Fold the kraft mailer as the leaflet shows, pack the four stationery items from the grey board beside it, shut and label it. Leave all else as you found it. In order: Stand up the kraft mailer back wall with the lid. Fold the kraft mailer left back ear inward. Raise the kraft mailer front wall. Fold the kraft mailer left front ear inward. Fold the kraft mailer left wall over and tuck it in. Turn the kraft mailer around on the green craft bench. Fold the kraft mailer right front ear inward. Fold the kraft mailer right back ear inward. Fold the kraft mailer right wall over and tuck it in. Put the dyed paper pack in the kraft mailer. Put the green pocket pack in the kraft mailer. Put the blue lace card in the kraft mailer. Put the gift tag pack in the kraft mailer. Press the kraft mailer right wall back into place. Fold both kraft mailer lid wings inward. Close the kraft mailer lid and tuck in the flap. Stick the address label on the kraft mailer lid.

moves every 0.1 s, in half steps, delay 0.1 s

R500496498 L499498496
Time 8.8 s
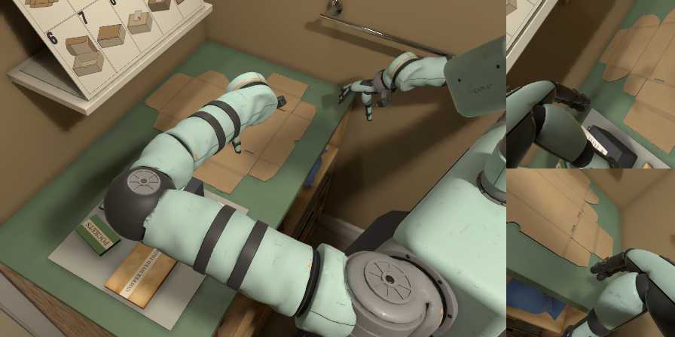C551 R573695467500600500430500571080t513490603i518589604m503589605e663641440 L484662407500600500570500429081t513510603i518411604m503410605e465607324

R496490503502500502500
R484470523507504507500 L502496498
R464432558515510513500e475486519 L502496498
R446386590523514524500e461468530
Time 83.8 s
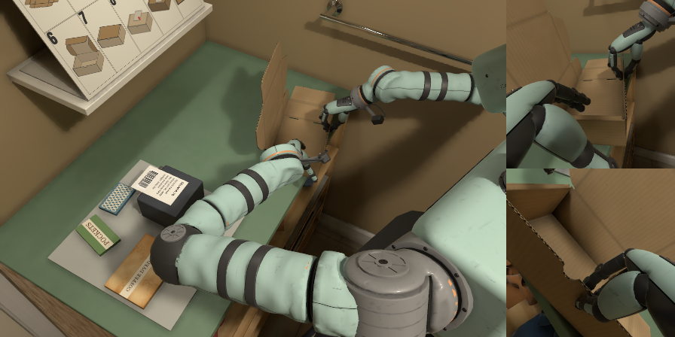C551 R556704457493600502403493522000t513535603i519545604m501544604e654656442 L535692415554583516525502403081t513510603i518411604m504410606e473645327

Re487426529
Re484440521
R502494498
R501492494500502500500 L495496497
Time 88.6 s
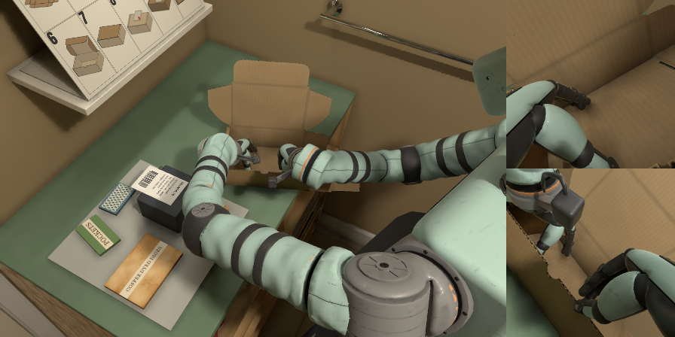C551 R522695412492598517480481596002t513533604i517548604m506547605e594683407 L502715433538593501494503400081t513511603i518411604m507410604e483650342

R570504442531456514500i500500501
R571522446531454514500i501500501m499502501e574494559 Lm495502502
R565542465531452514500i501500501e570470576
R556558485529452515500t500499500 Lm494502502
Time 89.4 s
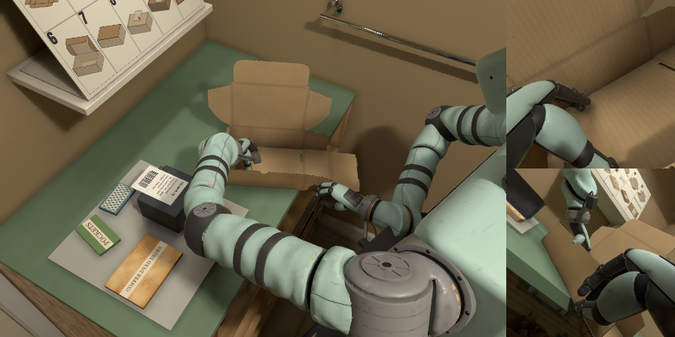C551 R546711400452579539439438550005t512531604i518548605m503548605e618674432 L502715433537593501494504400081t513511603i518411604m505411605e483650342

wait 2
Lm494501502
Lm493501502
R498500502
R497500505
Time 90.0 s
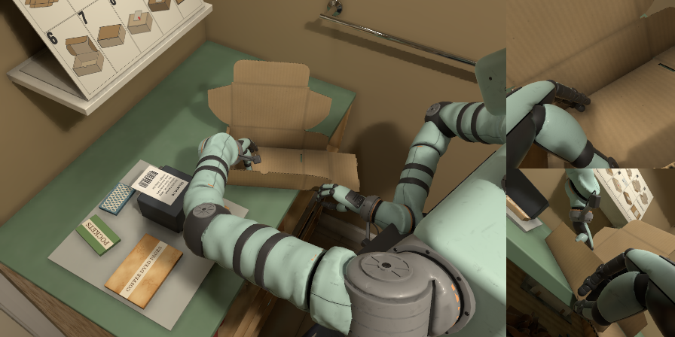C551 R546712400452579538438439549005t512531604i518548605m503548605e618672434 L502715433537593501494504400081t513511603i518411604m504411606e483650341

Lm494501501
hold
hold
Re519514492
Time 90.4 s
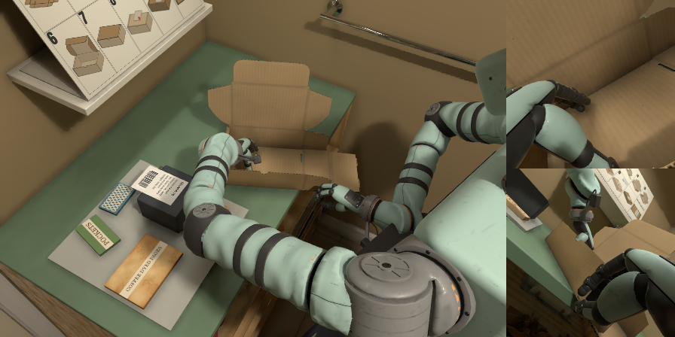C551 R546712401452579538438439549005t512531604i518548605m503548605e618672434 L503715433537593501494504400081t513511603i518411604m504411606e483650341

R500498500e552536476
Re574552461 Lm493501501
Re580554450
Re580552438 Lm493501500
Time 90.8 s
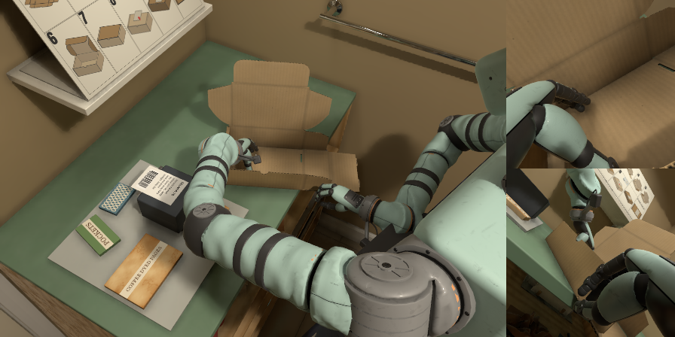C551 R546712400453579538438439550005t512531604i518548605m503548605e627678429 L503715433538593501493504400081t513511603i518411604m503411605e483650341

Re577550426
Re572546417
Re566542408 Lm494501501
Re558538397 Lm494501502
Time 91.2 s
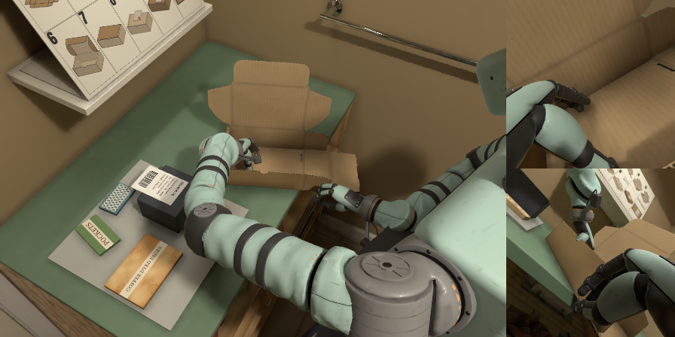C551 R546712400453579538438439550005t512531604i518548605m503548605e643689414 L503715433537593501493504400081t513511603i518411604m503410604e483650342

Re550532387
R500500502e533520408
Re514508457
Lm495501502
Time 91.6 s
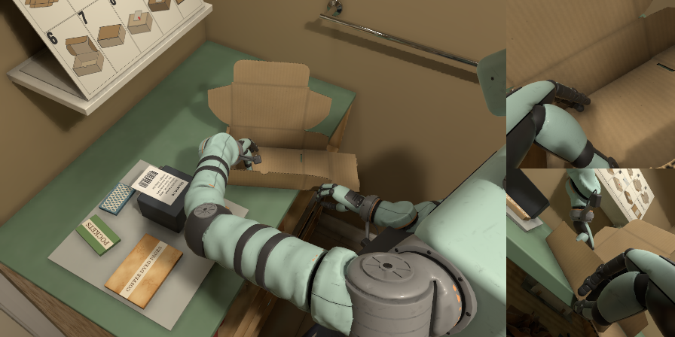C551 R546712400452579538438439549005t512531604i518548605m503548605e653696392 L503715433537593501493504400081t513511603i518411604m503410605e483650342

hold
hold
R512502530
R521506559497500496500 Lm495501501
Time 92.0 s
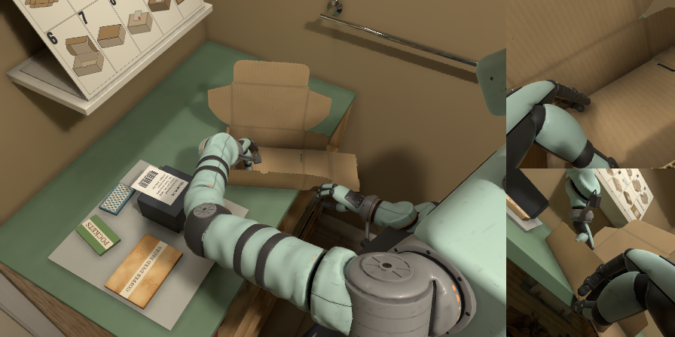C551 R546712401452579538438439549005t512531604i518548605m503548605e654696391 L503715433537593501493504400081t513511603i518411604m503410605e483650342

R517504570492500491500
R506500572490500488500e502482555
R487498570489498484500e479482563
R468496565486496482500m500501500e461482564 Lm495503502
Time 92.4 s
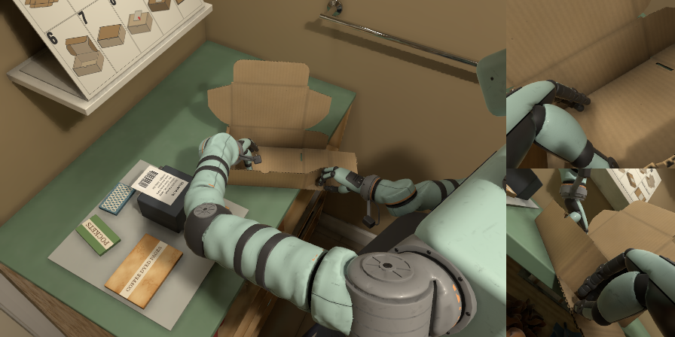C551 R549713416458584534434446552005t512531604i518548605m503548605e657692401 L503715433537593501494504400081t513511603i518411604m503409605e483650342

R449494554486492480500e443482566
R438494540484488479500e429482565
R433496521483486475500e417482557
R429496503483484475500e409480546
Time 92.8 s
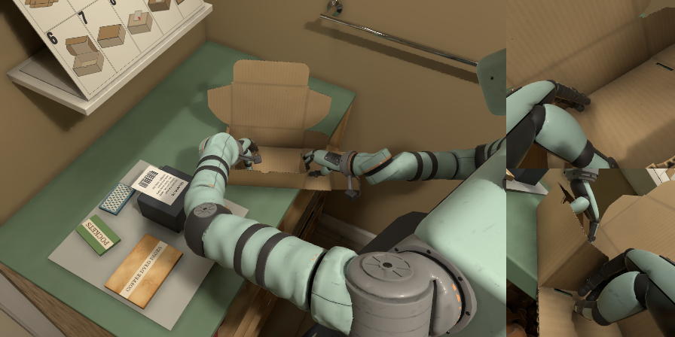C551 R538713426469593521423463552005t512531604i518548605m503549605e645688415 L503715433537593501494504400081t513511603i518411604m503410605e483650342

R430496485486484478500 Lm495503501
R440498473491486485500
R463498479495492493500
hold
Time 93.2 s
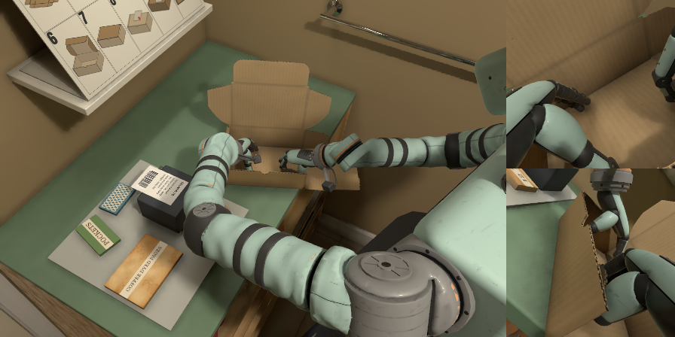C551 R526713423480597511414477547005t512531604i518548605m503549605e627685421 L503715433537593501493504400081t513511603i518411604m504410605e483650342

Lm495503502
hold
Rt501500501
R507498503
R536498518505508507500
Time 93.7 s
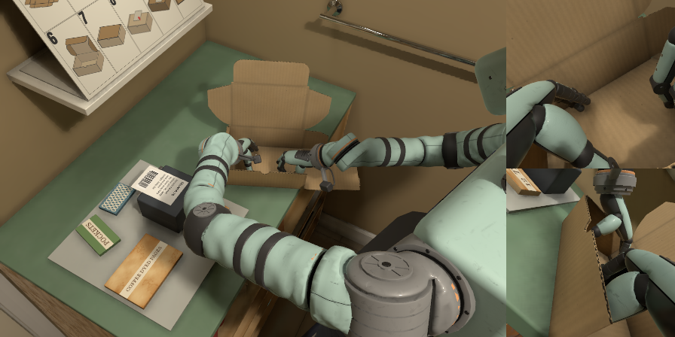C551 R525713422481598510414479546005t512531604i518548605m503549605e625685421 L503715433537593501494504400081t513511603i518411604m504410605e483650342

R569498530509516515500
R585500518515520526500e604516468
R588500502522518532500e613516452 Lm494504502
R587490516517504525500e613484484
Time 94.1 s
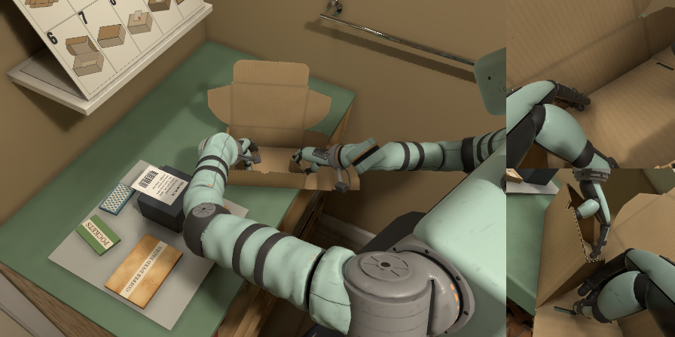C551 R537713425472594518421467552005t513531605i518548605m503549605e641687418 L503715433538593501493504400081t513511603i518411604m504410605e483650341

R582482543509488515500t500500499e608442530
R575490563506480509500e600420544
R571502572506480509500e586420534 Lm495505502
R559508574503484507500
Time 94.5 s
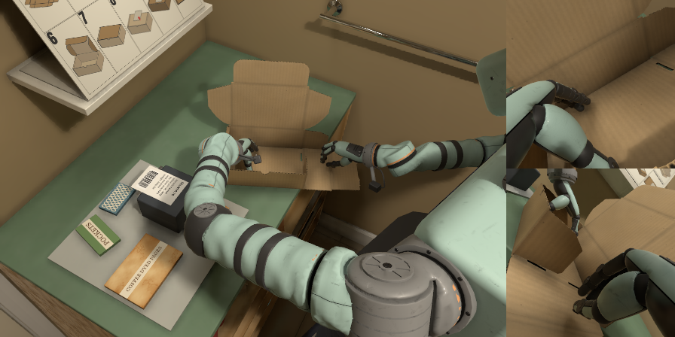C551 R554710433458587524425451544005t513531604i518548605m503549605e664677420 L503715433537593501493504400081t513511603i518411604m503410605e483650342

R544506571503488504500
R523502545502492502500
hold
R498500502
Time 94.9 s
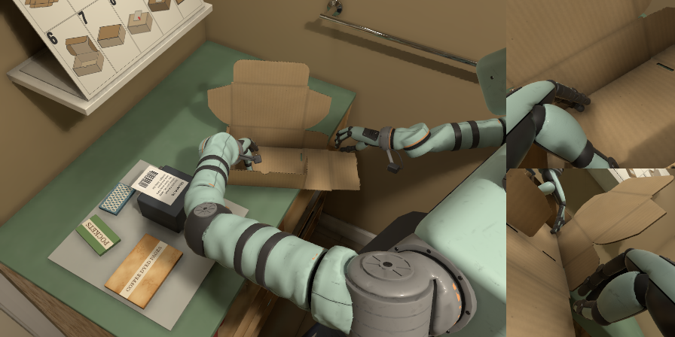C551 R564711446452585522423447535005t513531604i518548605m503549605e673666424 L503715433537593501494504400081t513511603i518411604m503410605e483650342

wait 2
Lm495505502
R498498498
R496500499
hold
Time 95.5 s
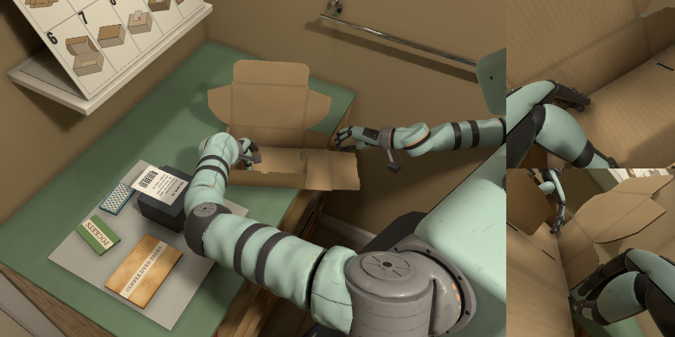C551 R564712447452585522423447535005t513531604i518548605m503549605e673667424 L503715433537593501494504400081t513511603i518411604m503410605e483650342

hold
hold
R501498535
R499500567500498502500
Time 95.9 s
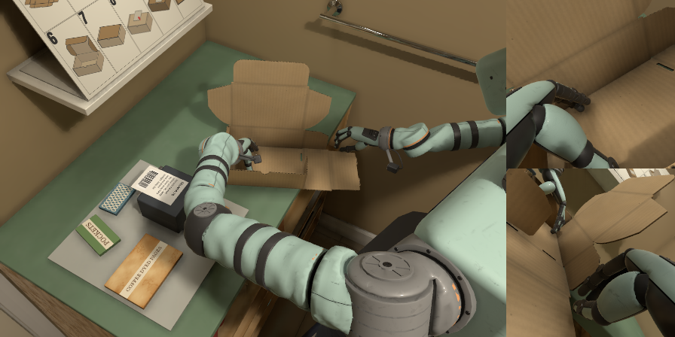C551 R564712447452585522423447535005t513531604i518548605m503549605e673667424 L503715433537593501494504400081t513511603i518411604m503410605e483650342

R479502563 Lm496505502
R455502541
R435500521
R429500501
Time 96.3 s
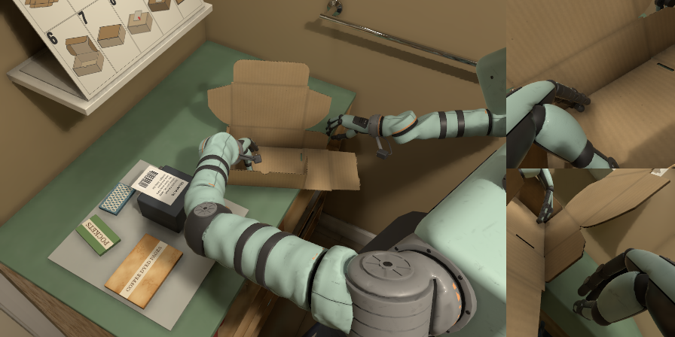C551 R557713459451584522423446534005t513531604i518548605m503549605e667666429 L503715433537593501494504400081t513511603i518411604m503410605e483650342

R460500473
R498502445500504500500e508522478
R507502431501512504500e514542457
R497500429503520506500
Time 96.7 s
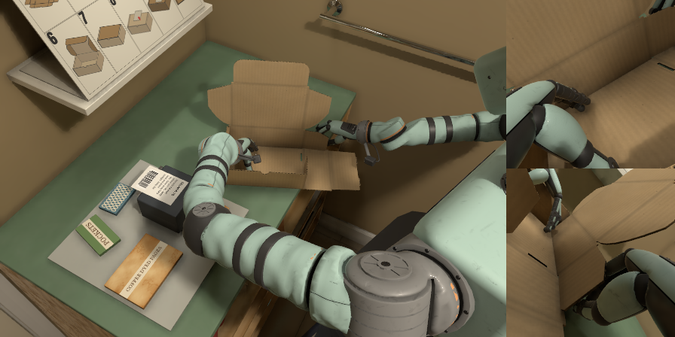C551 R551713454452585522423447535005t513531604i518548605m503549605e661670430 L502715433538593501494504400081t513511603i518411604m504411605e483650342

R478498437502518502500 Lm495504502
R461496444500510498500
R447496457497498493500
R438498473494486489500
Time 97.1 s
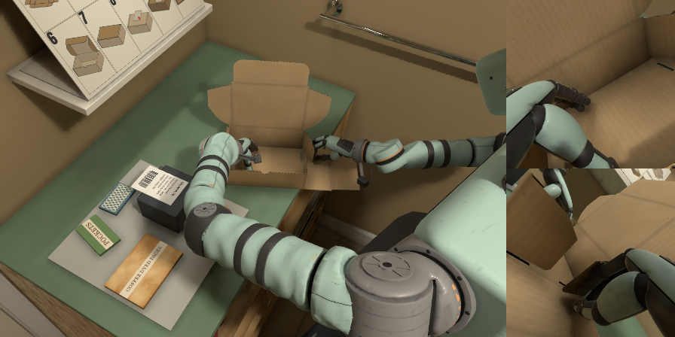C551 R545713439454584528428446544005t513531604i518548605m503549605e657682420 L503715433537593501494504400081t513511603i518411604m504410605e483650342

R434498494494478489500 Lm495505502
R435496512494474489500e436450569
R442498529496480491500e439446565
R453500542497488493500e448456547
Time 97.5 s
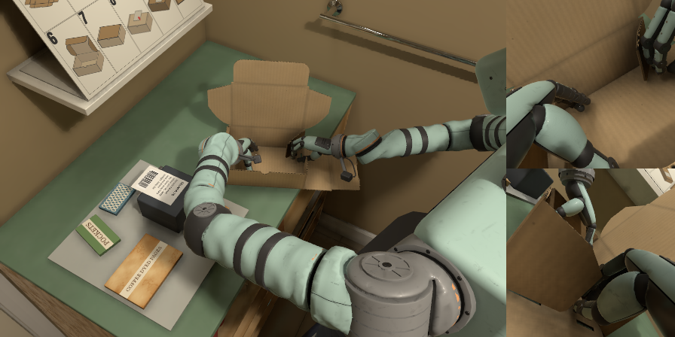C551 R531713438457589518418453533005t513531604i518548605m503548605e644677430 L503715433537593501494504400081t513511603i518411604m504410605e483650342

R471498530497494496500
R490496512
hold
hold
